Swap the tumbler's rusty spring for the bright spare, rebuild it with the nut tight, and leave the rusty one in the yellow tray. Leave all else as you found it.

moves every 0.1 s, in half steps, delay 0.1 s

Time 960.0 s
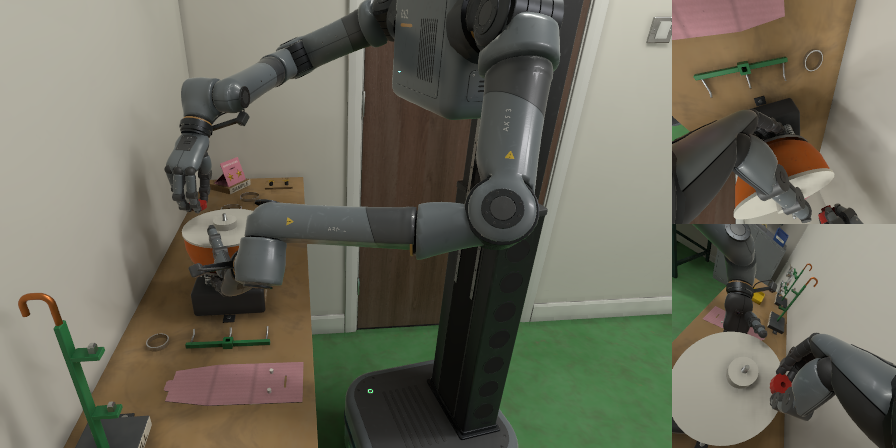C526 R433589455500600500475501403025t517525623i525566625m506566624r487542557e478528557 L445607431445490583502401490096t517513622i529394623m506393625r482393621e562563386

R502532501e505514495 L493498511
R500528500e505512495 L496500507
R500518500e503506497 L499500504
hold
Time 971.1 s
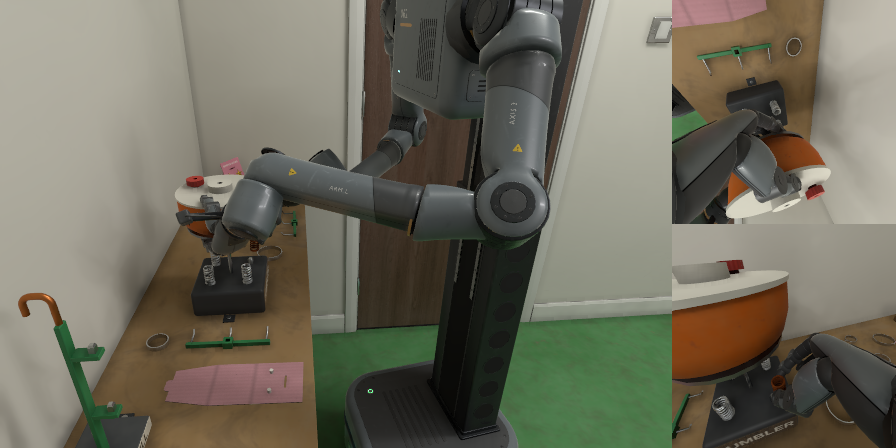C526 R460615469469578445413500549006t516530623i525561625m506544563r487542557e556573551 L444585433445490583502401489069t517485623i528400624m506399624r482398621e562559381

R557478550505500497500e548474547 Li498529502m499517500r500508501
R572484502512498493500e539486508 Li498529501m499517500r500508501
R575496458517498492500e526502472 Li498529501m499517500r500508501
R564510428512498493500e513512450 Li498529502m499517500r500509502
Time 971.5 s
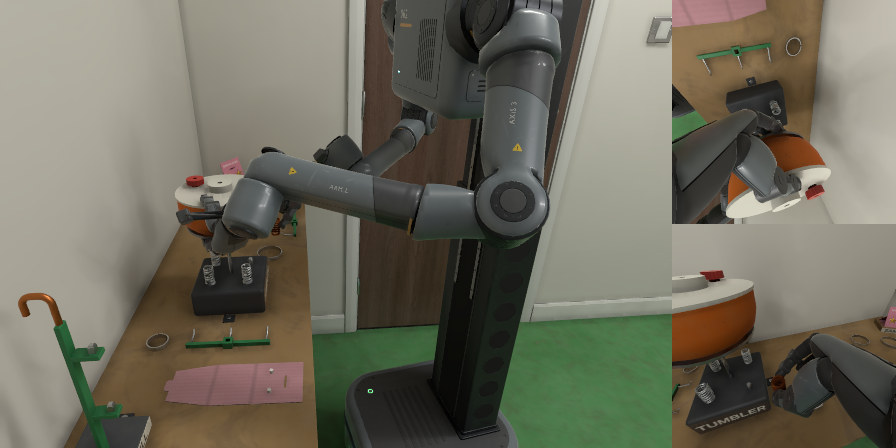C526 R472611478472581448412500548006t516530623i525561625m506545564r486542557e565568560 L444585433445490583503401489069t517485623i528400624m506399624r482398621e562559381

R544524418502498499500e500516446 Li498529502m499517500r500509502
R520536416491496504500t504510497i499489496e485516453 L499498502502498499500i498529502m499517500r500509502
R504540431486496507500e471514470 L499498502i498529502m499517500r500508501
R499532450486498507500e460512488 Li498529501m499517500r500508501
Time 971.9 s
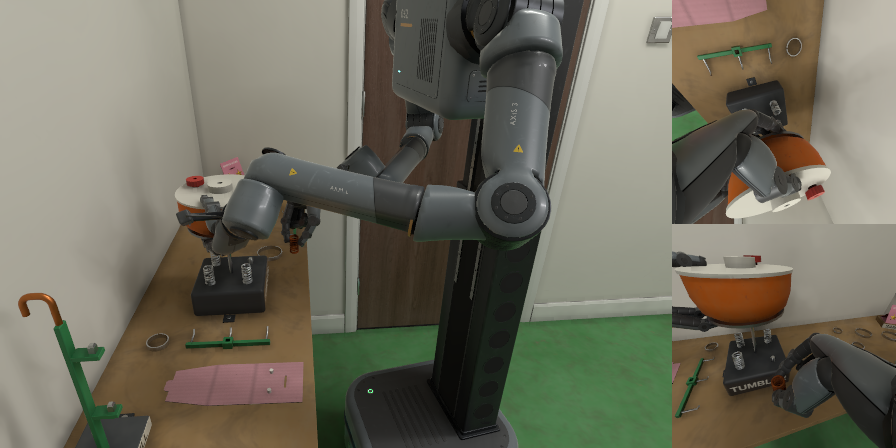C526 R482616462473583450412500547006t516530623i525561625m506545564r486542557e565571549 L444585433445490583502401489069t517485623i528400624m506399624r482398621e562559381

R497522470491498504500e461510500 Li498529501m499517500r500508501
R499510487495498503500 Li498529501m499517500r500508501
Li498529502m499517500r500508501
Li498529502m499517500r500509502
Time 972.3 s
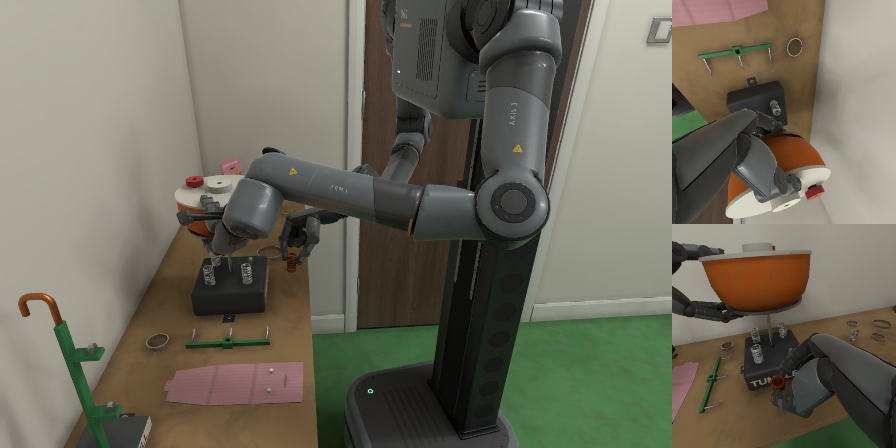C526 R481621454471578444411499546007t517529623i525560625m506545564r486542557e559573548 L444585433444490583502401489069t517485623i528400624m506399624r482398621e562560381

Li498529502m499517500r500509502
Li498529502m499517500r500509502
Li498529501m499517500r500508501
R500500500 Li498529501m499517500r500508501
R497510495 Li498529501m499517500r500508501
R496526491 Li498529502m499517500r500508501
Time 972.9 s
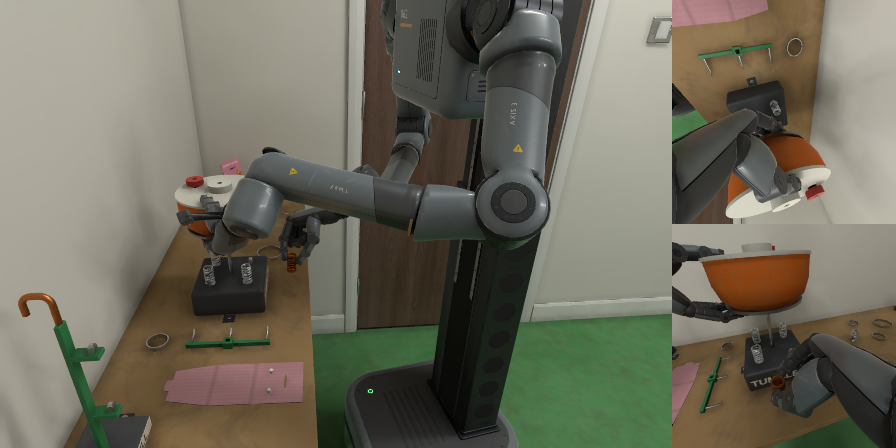C526 R481621454471578444411500546007t517529623i525560625m506545564r486542557e559573548 L444585433444490583502401489069t517485623i528400624m506399624r482398621e562560381

R493540486 Li498529502m499517500r500509502
R491546485 Li498529502m499517500r500509502
R495544488 Li498529502m499517500r500509502
R498536493 Li498529501m499517500r500508501
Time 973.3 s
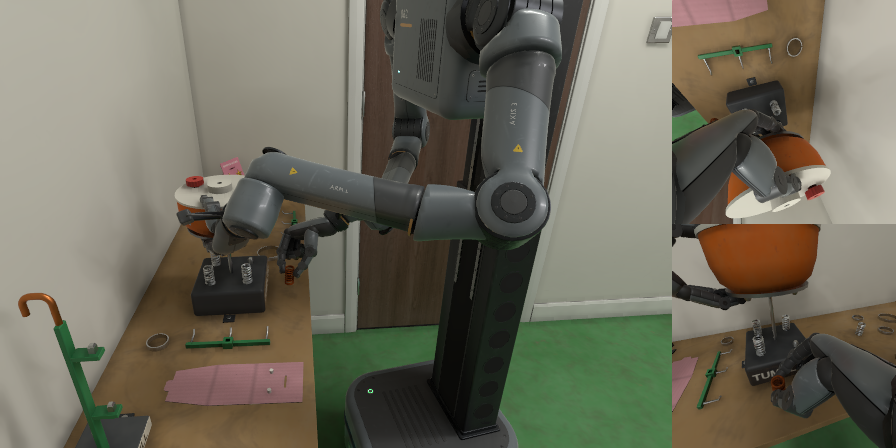C526 R480629452471578444411499546007t517529623i525560625m506545564r486542557e556574544 L444585433444490583502401489069t517485623i528400624m506399624r482398621e562560381

R501528498 Li498529501m499517500r500508501
R502526501501500498500 Li498529501m499517500r500508501
R502516501t501511498i499490497 Li498529502m499517500r500508501
R500506500 Li498529502m499517500r500509502
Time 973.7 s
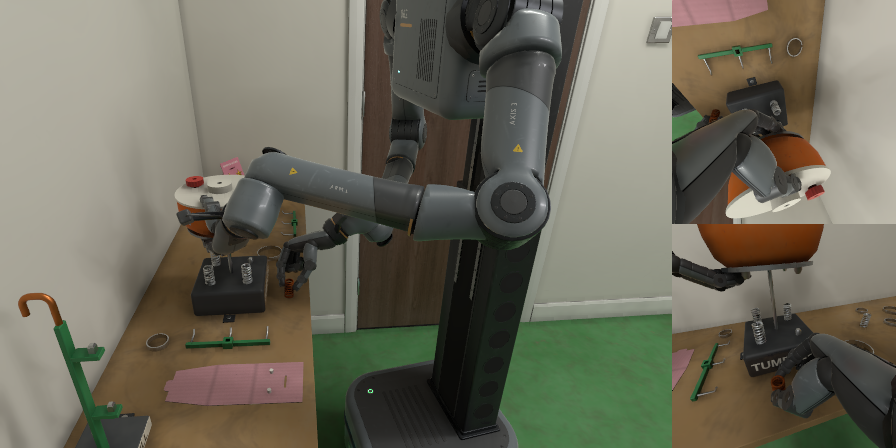C526 R480636451471578444411500546007t517529623i525560625m506545564r486542557e554575542 L444585433444490583502401489069t517485623i528400624m506399624r482398621e562560381

Li498529502m499517500r500509502
Li498529501m499517500r500509502
Li498529501m499517500r500508501
Rt502508498i499493497 Lt505458486i498529501m499517500r500508501
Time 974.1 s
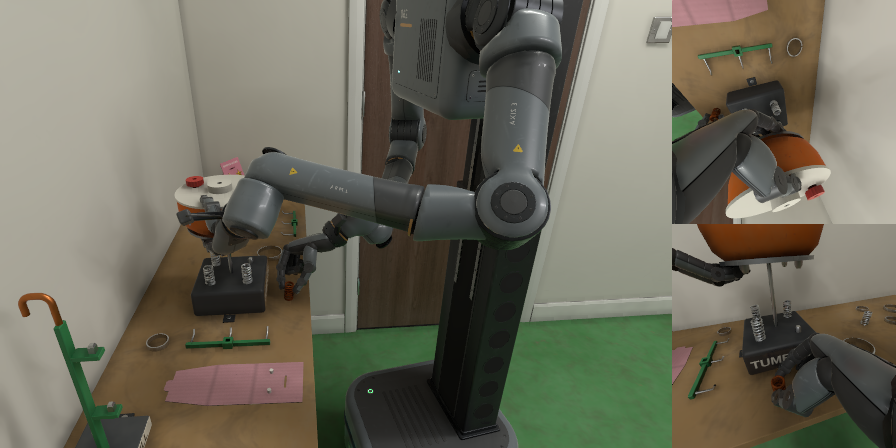C526 R479637451471578444411500546007t516530624i525560625m506545564r486542557e554575542 L444585433444490583502401489069t517485623i528400624m506399624r482398621e562560381

R502498501500502500500t501502499i500498499 Li498529502m499517500r500508501
R502498501500504500500t500499500i500501500 Li498529502m499517500r500508501
R500498500500504500500t500499500i500501500 Li498529502m499517500r500509502
R500500500500504500500t500498500i500502500 Li498529502m499517500r500509502
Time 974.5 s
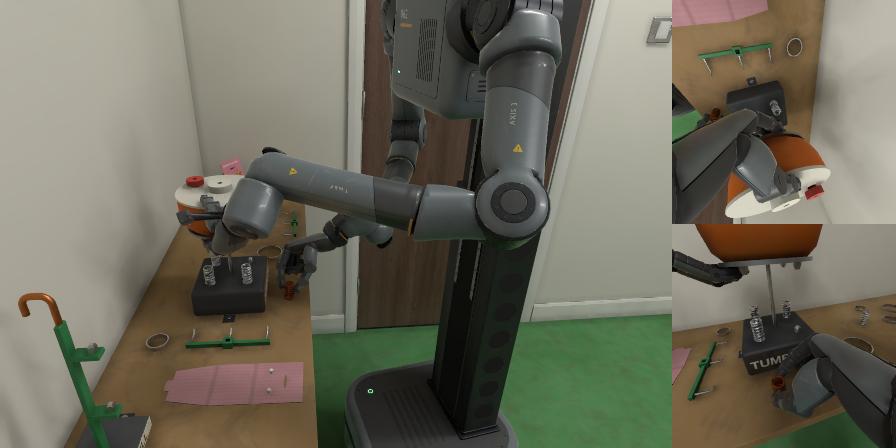C526 R480636451470578445412500547009t516528624i525562625m506545564r486542557e554575541 L444585433444490583502401489069t516485623i528400624m506399624r482398621e562560381

R502500501500504500500t500498500i500502500 Li498529501m499517500r500509502
R502494501t501494500i501507500m500499502r500499502 Li498529501m499517500r500508501
R504480507t501490500i501511500m500500506r500499505e503498511 Li498529501m499517500r499508501
R507462514i501510500m500500506r500499505e511496521 Lt506458486i498529501m499517500r499508501
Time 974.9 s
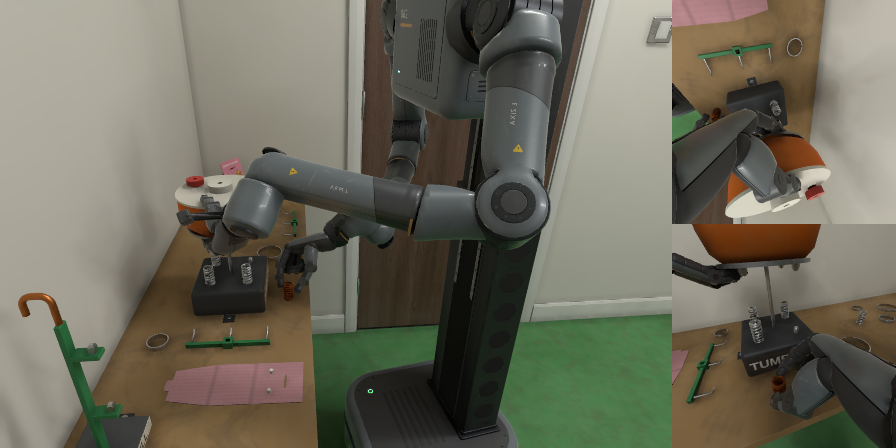C526 R480635451469578445413500549015t516524624i525567625m506544565r487542558e555575540 L444585433444490583502401489069t516485623i528401624m506399624r482398621e562560381

R510444519t500495500m500500506r500499506e522494526 Li498529502m499517500r500509502
R512434526500502500500m500500505r500499505e528490528 Li498529502m499517500r500509502
R512428542505504497500m500499504 L502496501i498529501m499517500r499509502
R510436558512506493500r500500502 Li498529501m499517500r499508501
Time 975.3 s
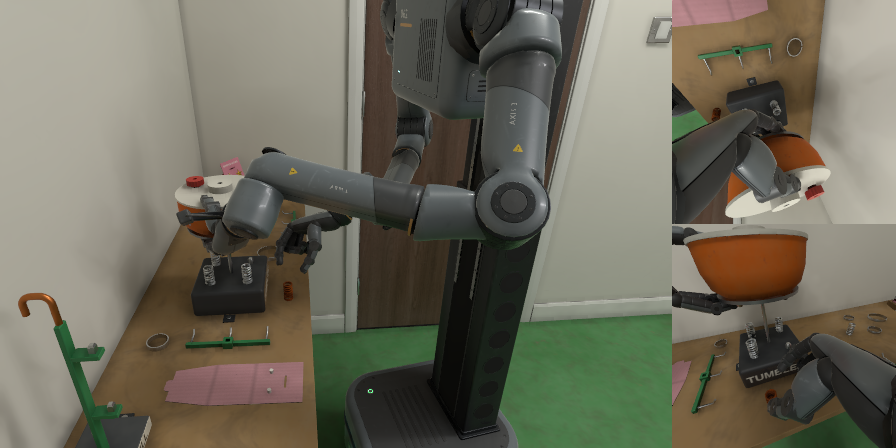C526 R482623456469578446413500550026t517517624i526575625m506544573r487540565e559573546 L444585433444490583502401489069t516485623i528400624m506399624r482398621e562559381

R501462577519510490500m500500502 Li498529501m499517500r499508501
R489488590519514490500m500500501 Li498529502m499517500r499508501
R472500592510516494500e508490533 Lt507458487i498528502m499517500r499508501
R458504590502516501500e500488541 Li498528502m499517500r499509502
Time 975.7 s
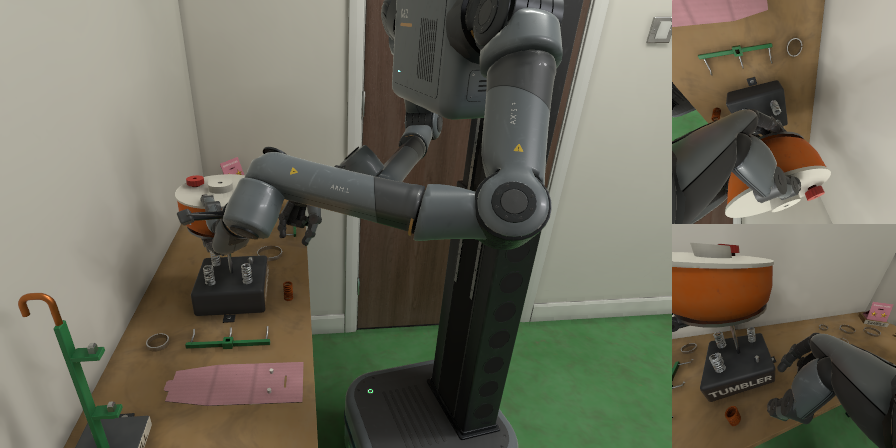C526 R481616473471586458417500556026t517517624i526575625m506544575r487540566e566570552 L444585433444490582502401489069t516485623i528401624m506399624r482398621e563559381

R450506590497516503500e498488541 Li498528501m499517500r499509502
R451506586495516505500e499486537 Li498528501m499517500r499508501
R449504586494514507500e497486534 Li498529501m499517500r499508501
R449506586496514507500e496486532 Li498528501m499517500r499508501
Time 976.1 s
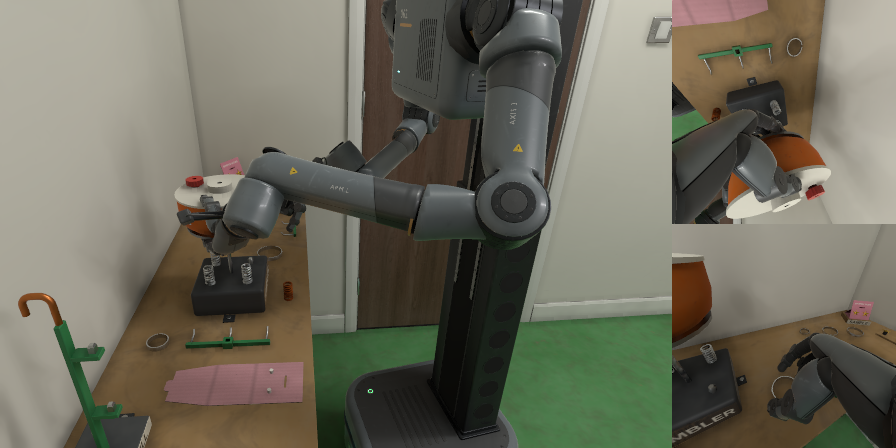C526 R470617492464584459424500566026t517517624i526575625m506544575r487540566e566568561 L444585433444490582502401489069t517485624i528401624m506399624r482398621e563559381

R450506588497516505500e494488530 Li498528501m499517500r499508501
R450506588495516505500e493490525 Li498528501m499517500r499508501
R448506588495516505500e494490523 Lt506458486i498528502m499517500r499508501
R449506586495514505500e491492520 Li498528502m499517500r499508501
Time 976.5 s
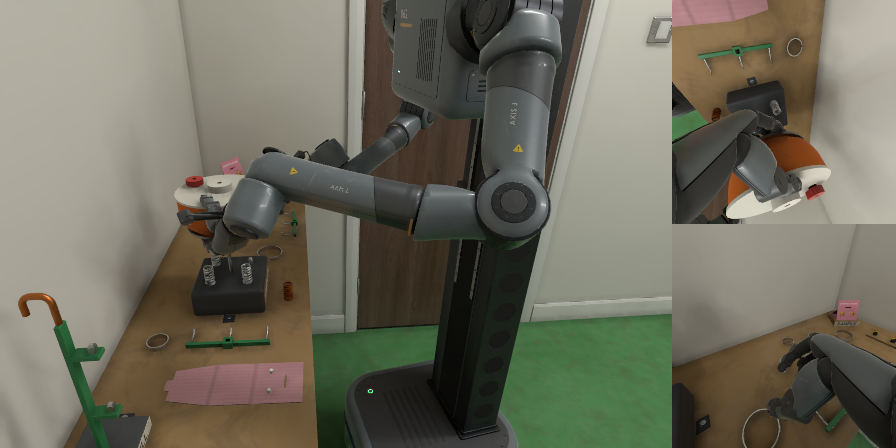C526 R459619511457581460432500573026t517517624i526575625m506544575r487540566e564565567 L444585433444490582502401489069t517485624i528401624m506399624r482398621e563559381

R450510580497514505500e486494515 Li498529501m499517500r499509502
R455518569497514505500e483500508 Lt505458486i498529501m499517500r499509502
R467524539 Li498529501m499517500r499509502
R480528511499504502500 Li498529501m499517500r499508501
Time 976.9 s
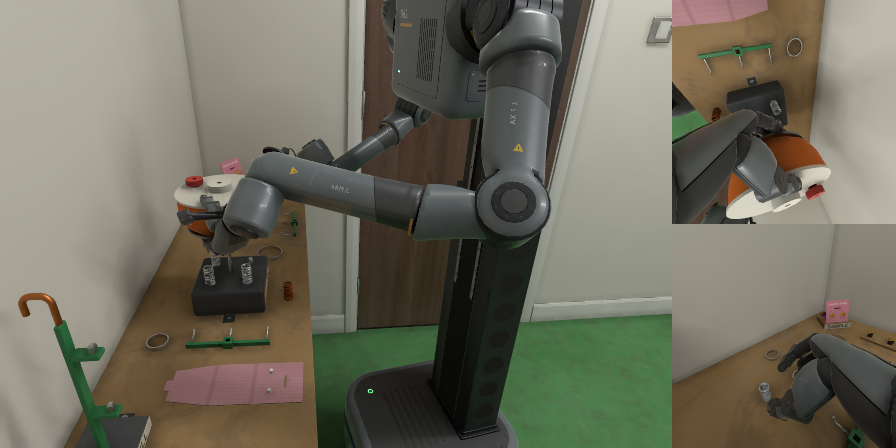C526 R448621527450578462440500580026t517517624i526575625m506544575r487540566e562564571 L444585433444490582502401489069t517485623i528400624m506399624r482398621e563559381

R490516499 Li498529502m499517500r499508501
R498506499 Li498529502m499517500r499508501
Li498529501m499517500r499508501
Li498529501m499517500r499509502
Li498529501m499517500r499509502
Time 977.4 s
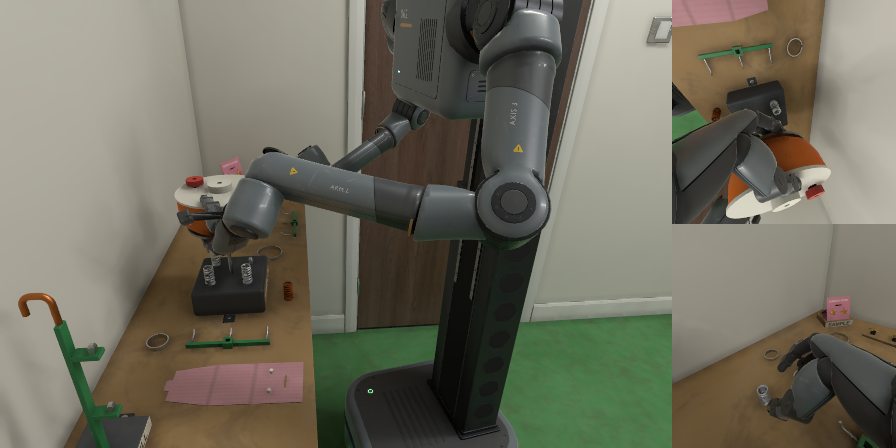C526 R446625528449578463440500580026t517517624i526575625m506544575r487540566e560565569 L444585433444490582502401489069t517485623i528400624m506399624r482398621e563559381

Li498529501m499517500r499509502
Li498529501m499517500r499508501
Li498529502m499517500r499508501
Li498529502m499517500r499508501
Rt500501500i500499500 Li498529501m499517500r499508501
R495510497t500502500i500498500 Li498529501m499517500r499509502
R484526492t501506499i500494499m500500499r500500499 Li498529501m499517500r499509502
R474538487t500503500i500497500m500501500r500500501 Li498529501m499517500r499509502
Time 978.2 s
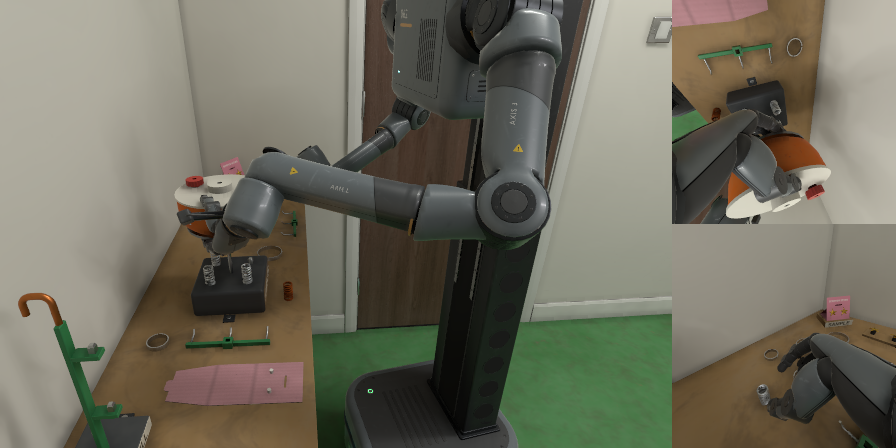C526 R446625527449578463440500580025t517518624i526574625m506544575r487540566e559565569 L444585433444490582502401489069t517485623i528400624m506399624r482398621e563559381

R472542487t500502500i500498500m500501500r500500501 Li498529501m499517500r499508501
R475540485t500505499i500495499m500500499r500500499e466514481 Li498529502m499517500r499508501
R479534484t500501500i500501500m500499500r500500499 Li498529502m499517500r499508501
R487522488t500499500i500501500r500499500 Li498529501m499517500r499508501
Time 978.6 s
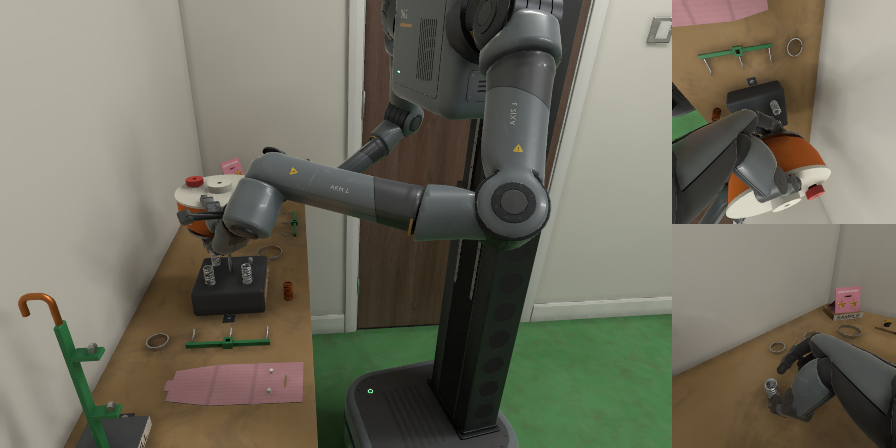C526 R440634525449578463440500580019t517522623i526570625m506544574r487540567e553569564 L444585433444490582502401489069t517485623i528400624m506399624r482398621e563560381

R495508495i500503501m500500501r500500501 Li498529501m499517500r499508501
R500500500 Lt505458486i498529501m499517500r499509502
Li499529501m499517500r499509502
Li499529501m499517500r499509502
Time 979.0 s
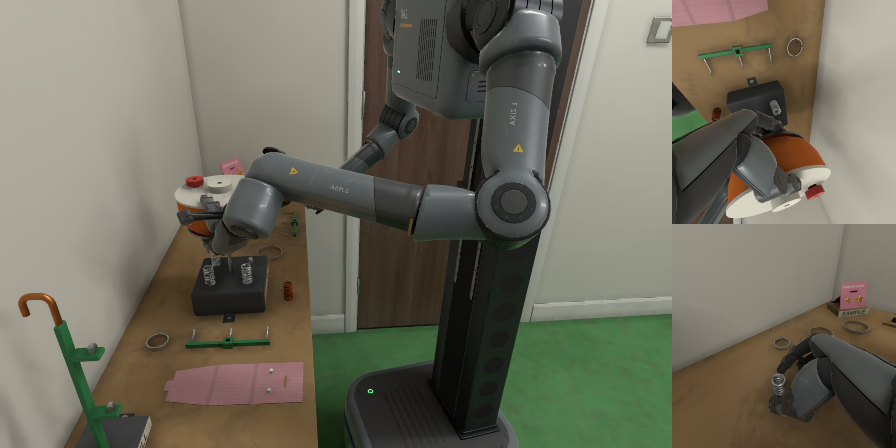C526 R438637523449578463440500580020t517521623i526571625m506544575r487540567e550570562 L444585433444490582502401489069t517485623i528400624m506399624r482398621e563560381

Li499529501m499517500r499508501
Li499529501m499517500r499508501
Rt500503500i500496499 Li499529502m499517500r499508501
Rt500505500i499494499 Li499529502m499517500r499509502
R500500500i500495500 Li499529501m499517500r499509502
Rt500504500i500497500 Li499529501m499517500r499509502
Rt500503500i500496500 Li499529501m499517500r499508501
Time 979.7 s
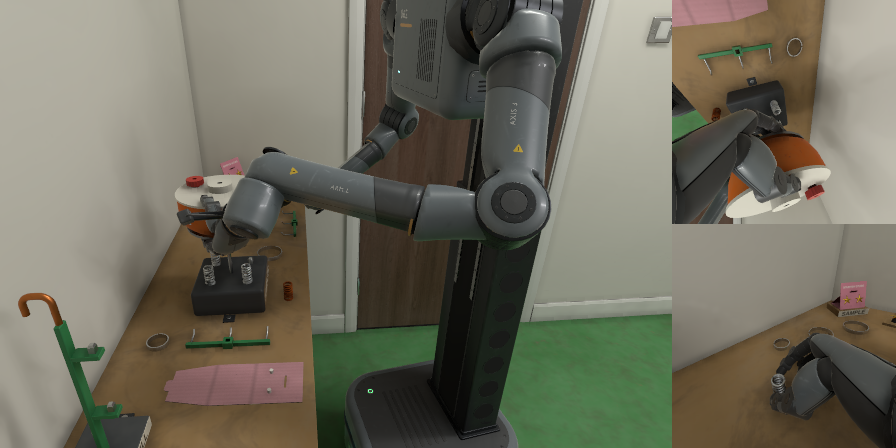C526 R438637523449578463440500580013t517526623i525566625m506544575r487540567e550570562 L444585433444490582502401489069t516485623i528400624m506399624r482398621e563560381

Rt500503500i500496500 Li499529501m499517500r499508501
Rt500503500i500496500 Li499529501m499517500r499508501
Rt500504500i500496500 Li499529501m499517500r499509502
Rt500501500i500499500 Li499529501m499517500r499509502
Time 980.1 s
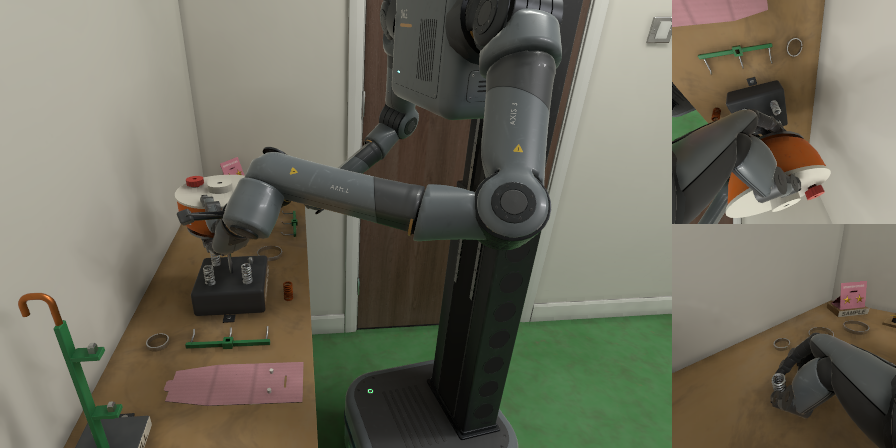C526 R438637523449578463440500580008t517529624i525562625m506544575r487540567e550570562 L444585433444490582502401489069t516485623i528400624m506399624r482398621e563560381

Rt500504499i499495498m500500499r500500499 Li499529502m499517500r499509502
Rt501508498i500492497m500500497r500500497 Lt506458486i499529502m499517500r499508501
Rt501510498i499491497 Li499529501m499517500r499508501
Rt501510497i499491497m500500497r500500497 Li498530501m499517500r499508501
Rm500500497r500500497 Li498530501m499517500r499509502
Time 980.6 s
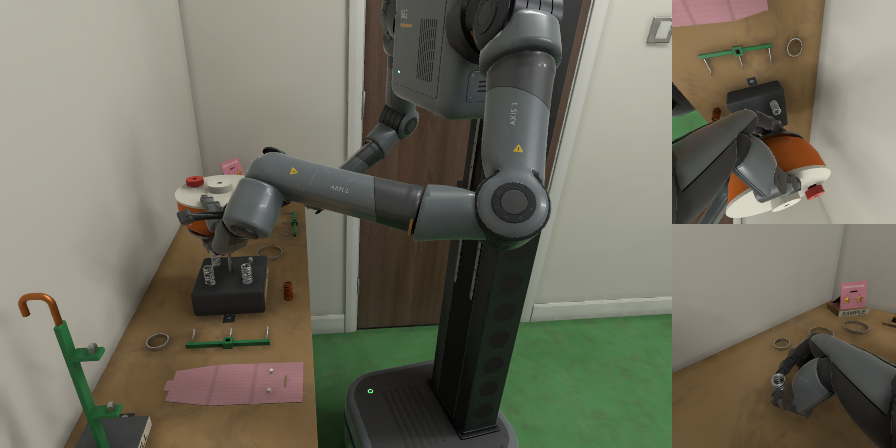C526 R438637523449578463440500580007t517529623i525561624m506544573r487540564e550570562 L444585433444490582502401489069t516485623i528400624m506399624r482398621e563560381

Rm500500497r500500497 Li499529501m499517500r499509502
Rm500500497r500500497 Li499529501m499517500r499509502
Li499529501m499517500r499508501
Rt502509498m500500497r500500497 Li499529501m499517500r499508501
R502496501 Li499529501m499517500r499508501
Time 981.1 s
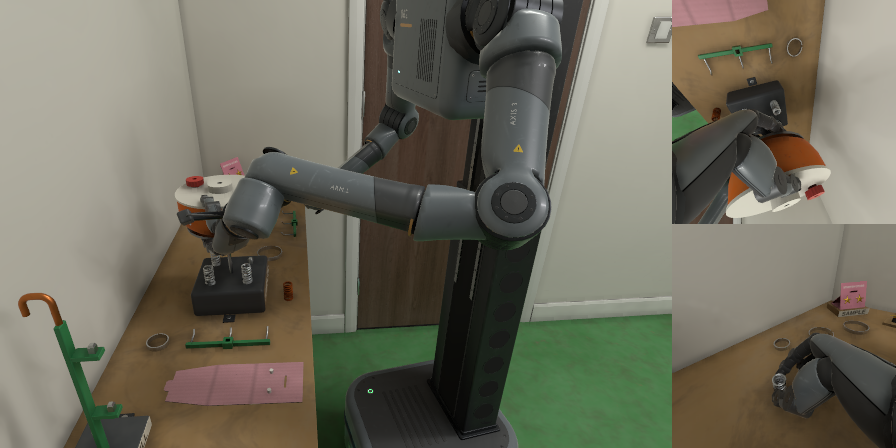C526 R438637523449578463441500580006t516530623i525561624m506544568r487540560e550570562 L444585433444490582502401489069t516485623i528400624m506399624r482398621e563560381

R502482501m500500497r500501498 Li499529502m499517500r499508501
R500464500 Li499529502m499517500r499509502
R500448500 Li499529501m499517500r499509502
R502438499t503510498m500501498r500501499 Li498530501m499518500r499509502
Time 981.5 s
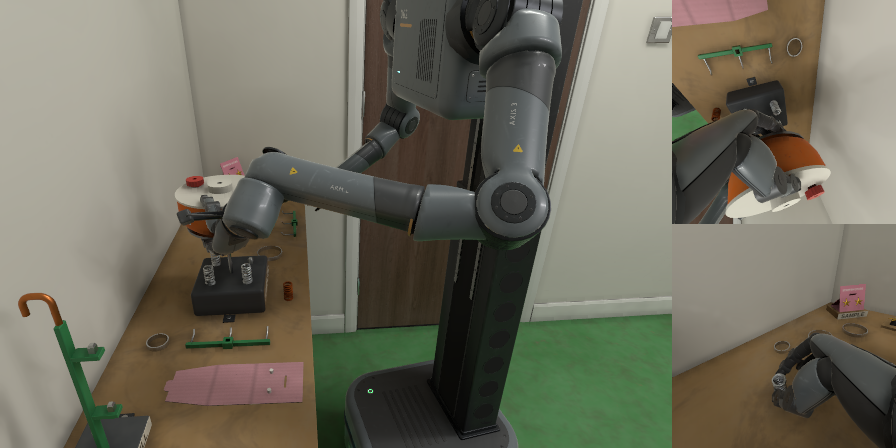C526 R438633523449578463441500580006t516530623i525561624m506544565r487541558e551570563 L444585433444490582502401489069t516485623i528400624m506399624r482398621e563560381

R510428486503496497500e507488522 Li498530501m499518500r499508501
R522426471505490495500e504488524 Li499529501m499517500r499508501
R537446446508484492500e503494511 Li499529501m499517500r499508501
R550472426511478488500e501500498 Li499529501m499517500r499508501
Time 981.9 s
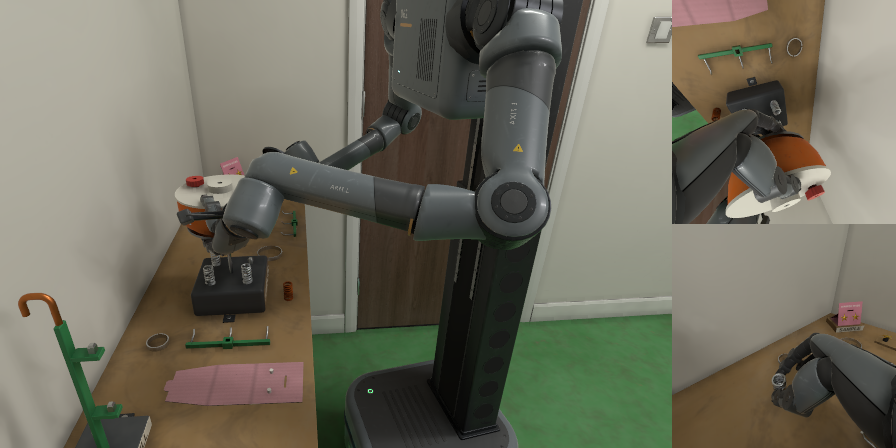C526 R440619520452579462438500578007t516530623i525561624m506545563r487542557e553567567 L444585433444490582502401489069t516485623i528401624m506399624r482398621e563559381

R557482416509476490500e502502494 Li499529501m499517500r499508501
R557484416506476493500e504502493 Li499529501m499517500r499508501
R558486418499476498500e512502495 Li499529501m499517500r499509502
R556488420493476504500e517500498 Lt507458486i499529501m499517500r499509502
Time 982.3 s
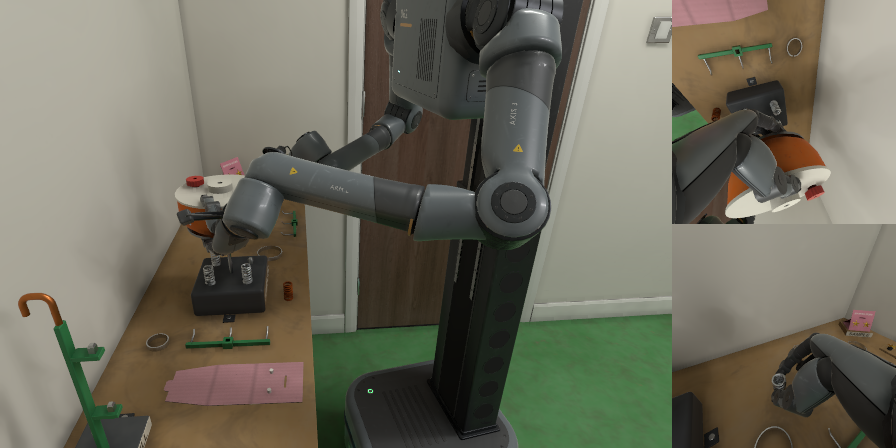C526 R452614503464585461426500567007t516530623i525561624m506545563r487542557e554568566 L444585433444490582502401489069t516485623i528401624m506399624r482398621e563559381

R555490417488476507500e517500496 Li499529501m499517500r499509502
R546494417485478509500e513502491 Li499529502m499517500r499508501
R524502422488484507500e497510479 Li499529502m499517500r499508501
R504510431493490504500e484516467 Lt505458486i499530501m499517500r499508501
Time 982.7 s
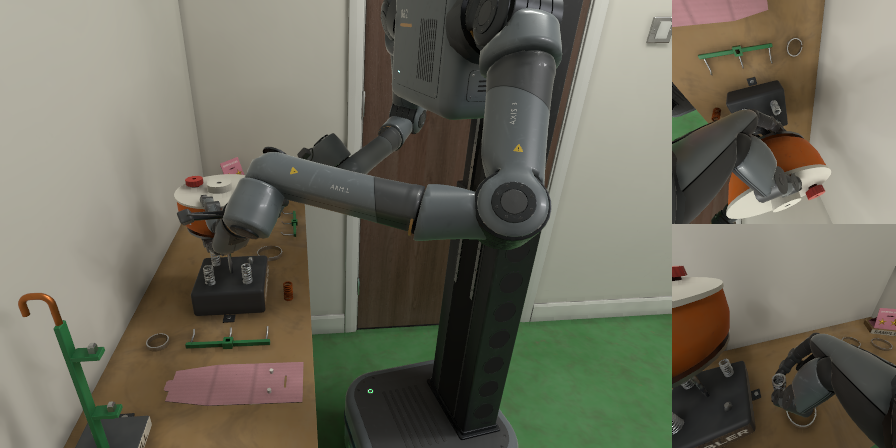C526 R463612485469580449415500553007t516530623i525561624m506545563r487542557e557568564 L444585433444490582502401489069t518485623i528400624m506399624r482398621e563559381

R489514446e478516465 Li498530501m499517500r499508501
R485512463498498501500 Li499530501m499517500r499508501
R491508479 Li499530501m499517500r499508501
Li499530501m499517500r499509502
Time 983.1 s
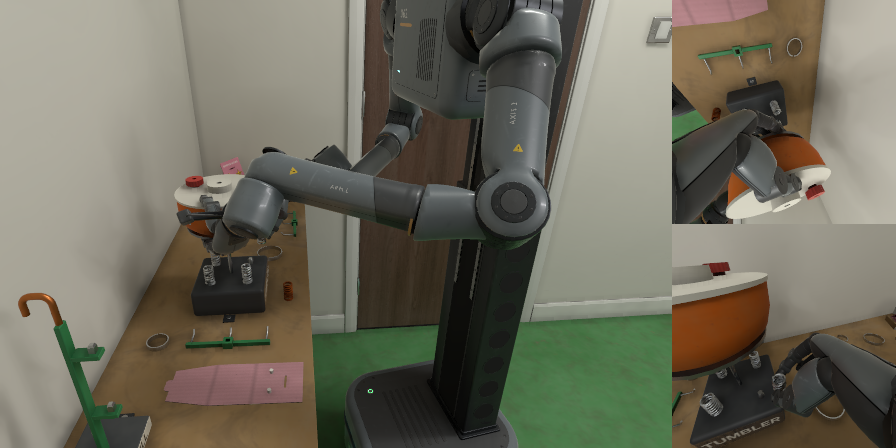C526 R462615472469578445413500549007t516530623i525561624m506545563r487542557e553571557 L444585433444490582502401489069t517485623i528400624m506399624r482398621e563559381

Li499530501m499517500r499509502
Li499530501m499517500r499509502
Li499530501m499517500r499508501
Li499530501m499517500r499508501
Li499530501m499517500r499508501
Li499530501m499517500r499508501
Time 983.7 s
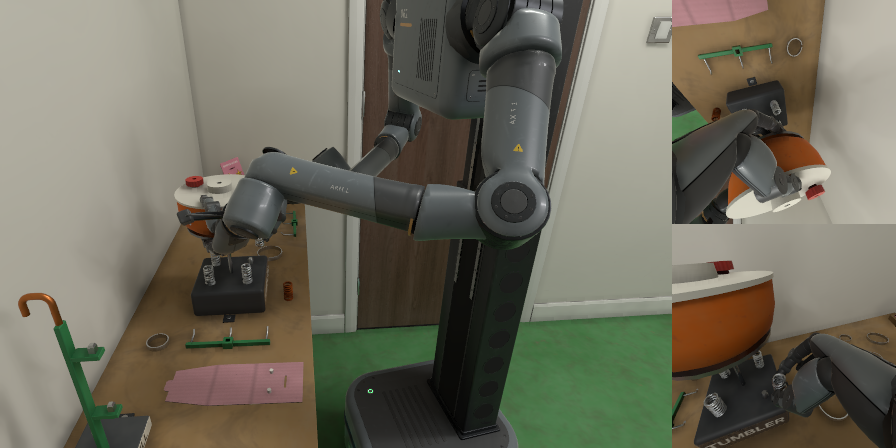C526 R462615471469578445413500549007t516530623i525561624m506545563r487542557e552572556 L444585433444490582502401489069t517485623i528400624m506399624r482398621e563559381

R496500491 Lt505458486i499530501m499517500r499508501
R489502479 Li499530501m499517500r499509502
R483504469 Li499530501m499517500r499509502
R484508467 Li499530501m499517500r499509502
R488512476 Li499530501m499517500r499508501
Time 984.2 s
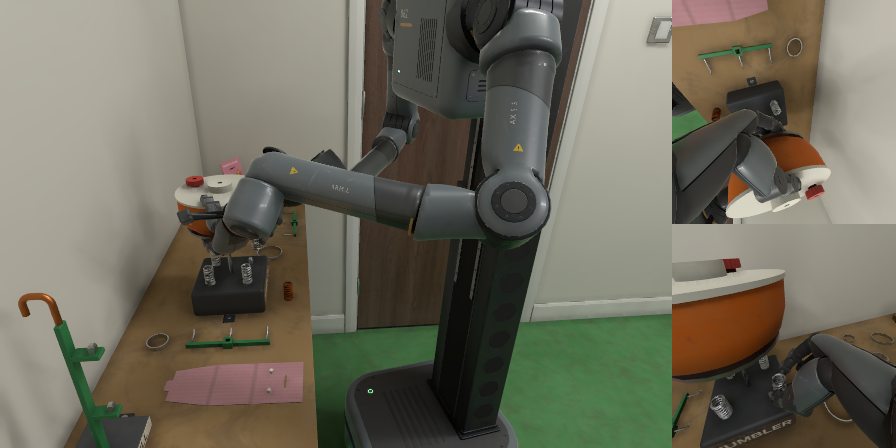C526 R459616468469578445413500549007t516530623i525561624m506545563r487542557e550573553 L444585433444490582502401489069t517485623i528400624m506399624r482398621e563559381

R496518491 Li499530501m499517500r499508501
R501520498 Li499530501m499517500r499508501
R502520501 Li499530501m499517500r499508501
R502514501 Li499530501m499517500r499509502
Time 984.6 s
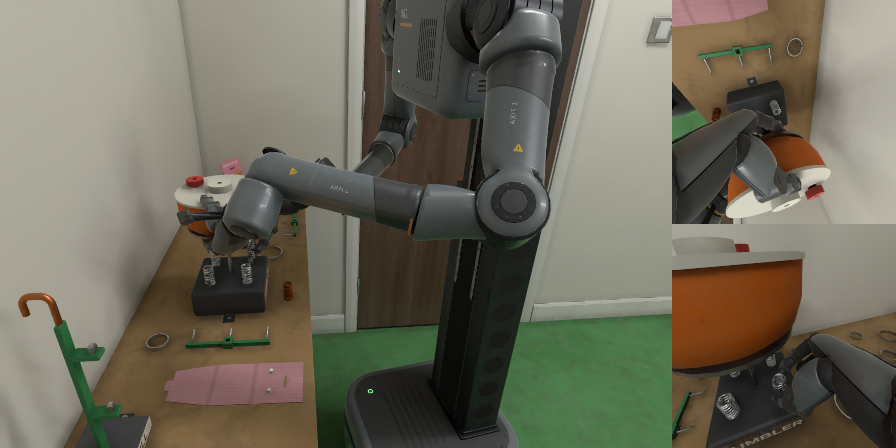C526 R458620464469578445413500549007t516530623i525561624m506545563r487542557e548574549 L444585433444490582502401489069t517485623i528400624m506399624r482398621e563559381

Li499530501m499517500r499509502
Li499530501m499517500r499509502
Li499530501m499517500r499508501
Li499530501m499517500r499508501
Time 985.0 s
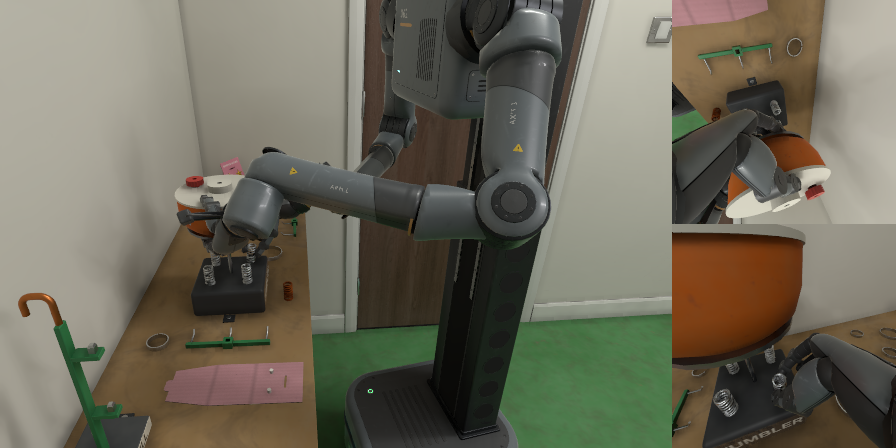C526 R458622464469577445413500549007t516530623i525561624m506545563r487542557e548574549 L444585433444490582502401489069t517485623i528400624m506399624r482398621e563559381

Li499530501m499517500r499508501
Li499530501m499517500r499508501
Li499530501m499517500r499509502
Li499530501m499517500r499509502
Li499530501m499517500r499509502
Li499530501m499517500r499508501
Li499530501m499517500r499508501
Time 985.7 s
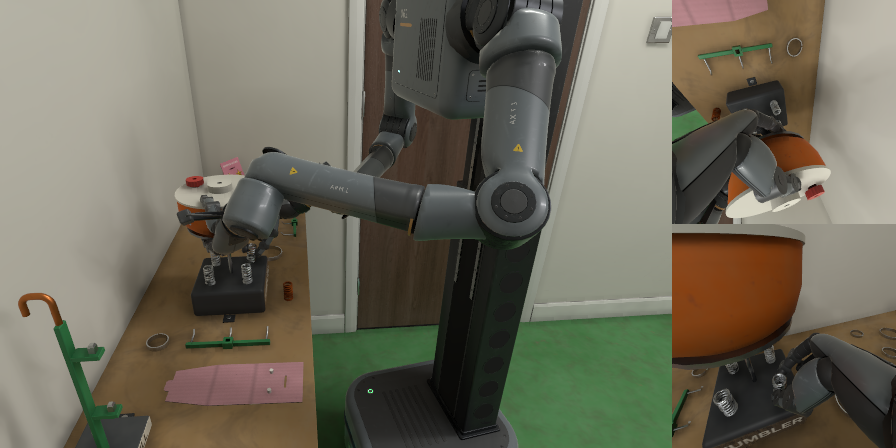C526 R458622464469578445413500549007t516530623i525561624m506545563r487542557e548574549 L444585433444490582502401489069t517485623i528400624m506399624r482398621e563559381

Li499530501m499517500r499508501
Rt502508498i499493498r500501500 Li499530501m499517500r499508501
Rt501503499i500497499 Li499530501m499517500r499509502
R502498501500502500500t500499500i500501500r500499500 Li499530501m499517500r499509502
R502498501500504500500t500499500i500501500r500499500 Li499530501m499517500r499509502
R502498499500504500500t500498500i500502500 Li499530501m499517500r499508501
R502500499500504500500t500498500i500502500 Li499530501m499517500r499508501
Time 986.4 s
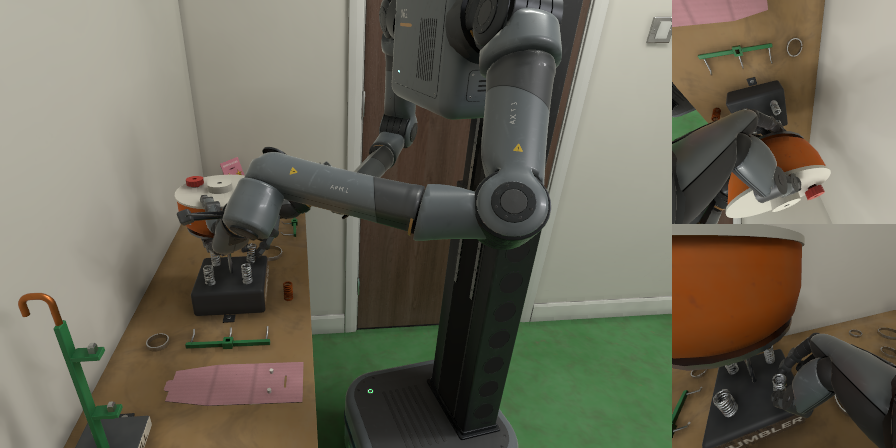C526 R458621464468578445414500550009t516529623i525563625m506545563r487542557e548574549 L444585433444490582502401489069t517485623i528400624m506399624r482398621e563559381

R502498501500504500500t500495500i500505500m500500501r500500501 Li499530501m499517500r499508501
R504488507t500490500i501510500m500499505r500499505 Li499530501m499517500r499508501
R510476517t501490500i501510500m500498507r500498506e505496520 Li499530501m499517500r499509502
R516466525500498500500i501507500m500499508r500498506 Li499530501m499517500r499509502
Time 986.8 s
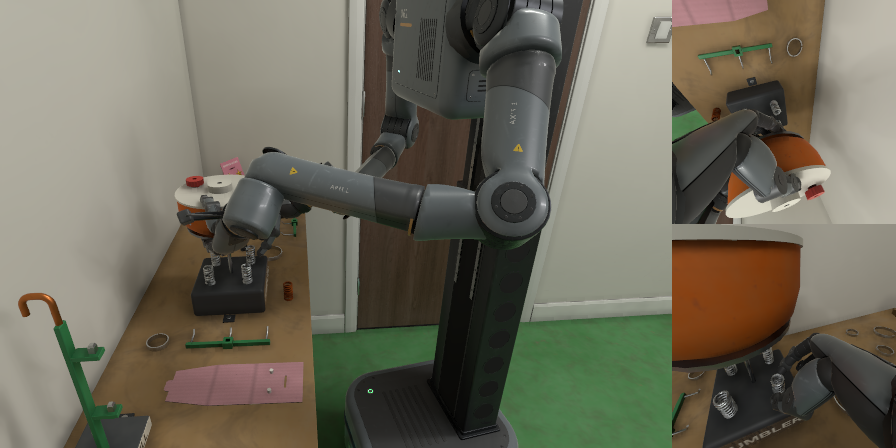C526 R458620465467578446415500552017t516523624i525568625m506545565r487541558e549574548 L444585433444490582502401489069t517485623i528400624m506399624r482398621e563559381

R520460528500496500500i500504500m500500506r500500505 Li499530501m499517500r499509502
R518464525500494500500m500501504 Li499530501m499517500r499508501
R516472519500494500500 Li499530501m499517500r499508501
R510482511m500500501r500500501 Li499530501m499517500r499508501
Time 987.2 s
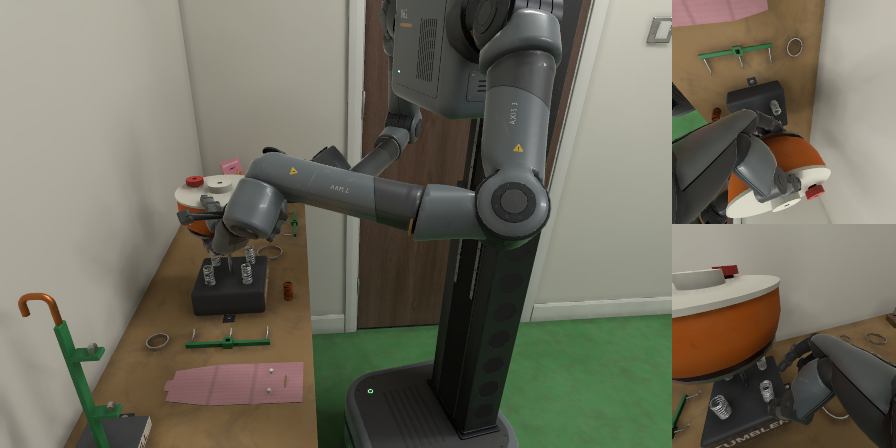C526 R462613470469578445414500550027t517517623i526576625m506544573r487540565e553572555 L444585433444490582502401489069t517485623i528400624m506399624r482398621e563559381

Rm500500501 Li499530501m499517500r499508501
Li499530501m499517500r499509502
Li499530501m499517500r499509502
Li499530501m499517500r499509502
Li499530501m499517500r499508501
Rt500497501i500504501m500500504 Li499530501m499517500r499508501
